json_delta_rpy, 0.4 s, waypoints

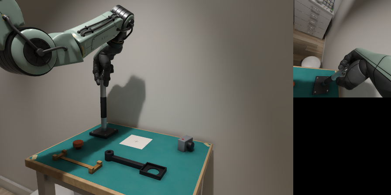R 675 50 231, 1 -1 -100, 47 88 0, 26, tips 20 34 149, 31 79 150, 8 79 150, -14 48 80. Camera 36 -457 347, 88 42 -22, 44 -90 3

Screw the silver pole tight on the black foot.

{"arm": {"position": {"x": 0.1, "y": -0.1, "z": 0.3}, "rotation": {"roll": 0.5, "pitch": 0.4, "yaw": 30.7}, "grip": 0.15, "thumb": {"thumb_x": 0.1, "thumb_y": 3.4, "thumb_z": 0.0}, "index": {"index_x": 0.1, "index_y": -3.3, "index_z": 0.1}, "middle": {"middle_x": 0.0, "middle_y": -3.5, "middle_z": 0.1}, "ring": {"ring_x": 0.0, "ring_y": 0.0, "ring_z": 0.1}}}
